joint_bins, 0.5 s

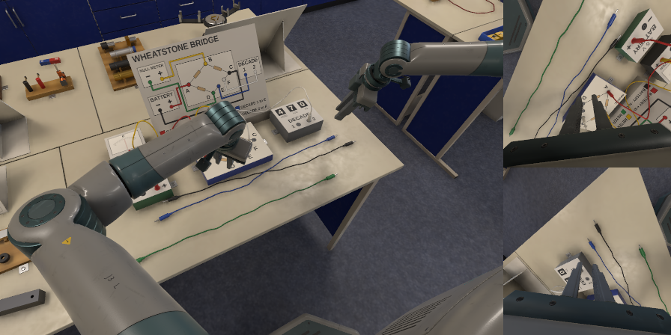R joints 88 58 -102 102 74 -60 -1, 669 -353 149, 33 9 -94, -73 65 -19, 24. L joints 78 27 -89 102 61 -78 28, 660 64 138, 32 -10 -94, 73 66 18, 24. Torso joints 833. Base. Camera 171 249 828, 51 -29 -81, -46 -89 3

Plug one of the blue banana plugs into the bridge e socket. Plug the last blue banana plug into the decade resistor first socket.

140 93 108 107 132 84 99 48 145 126 107 106 159 96 71 47 127 128 128 128
